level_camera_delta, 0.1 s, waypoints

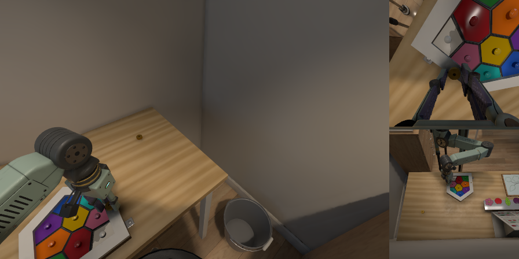R -252 482 215, 0 100 0, -98 0 19, 30. Base. Camera 532, 0 66 75, 100 0 0

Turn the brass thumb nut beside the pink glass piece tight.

R500502500500427500500 B500500500
